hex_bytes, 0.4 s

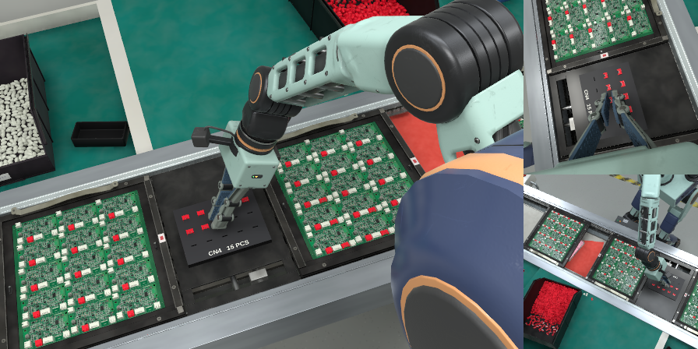R -122 833 574, -40 91 -13, -31 0 95, 8. Base. Camera 898, -4 78 62, 100 6 0

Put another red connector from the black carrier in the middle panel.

7B27F5721800800800F47800800800
